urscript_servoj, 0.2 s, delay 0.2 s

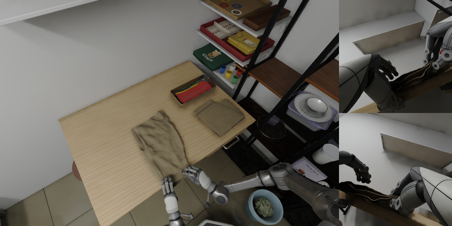R joints 22 31 -79 75 -94 -65 152, 549 -56 29, 82 37 -44, 47 0 88, 0, tips 16 39 135, 26 54 136, 7 56 136, -11 52 132. L joints 19 27 -72 66 -106 -65 158, 555 52 14, 85 -37 -37, -39 0 -92, 59, tips 12 -13 134, 25 -88 135, 6 -88 135, -12 -89 131. Torso joints 829. Base. Camera 366 203 1087, 45 -33 -83, -57 -82 2
servoj([0.3911, 0.5464, -1.3766, 1.3006, -1.6400, -1.1270, 2.6448]) # right
rq_move(255) # right
set_thumb([0.016, 0.039, 0.135]) # right
set_index([0.026, 0.054, 0.136]) # right
set_middle([0.007, 0.056, 0.136]) # right
set_ring([-0.011, 0.052, 0.132]) # right
servoj([0.3401, 0.4661, -1.2565, 1.1442, -1.8504, -1.1273, 2.7637]) # left
rq_move(109) # left
set_thumb([0.012, -0.013, 0.134]) # left
set_index([0.025, -0.088, 0.135]) # left
set_middle([0.006, -0.088, 0.135]) # left
set_ring([-0.012, -0.089, 0.131]) # left
set_torso([0.829])
set_base([0.000, 0.000, 0.0000])

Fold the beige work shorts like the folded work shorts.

servoj([0.3804, 0.5489, -1.3794, 1.3118, -1.6447, -1.1338, 2.6368]) # right
set_thumb([0.020, 0.072, 0.121]) # right
set_index([0.020, 0.036, 0.128]) # right
set_middle([0.006, 0.046, 0.131]) # right
servoj([0.3418, 0.4645, -1.2573, 1.1402, -1.8580, -1.1374, 2.7652]) # left
set_thumb([0.013, -0.013, 0.134]) # left
set_middle([0.006, -0.089, 0.135]) # left
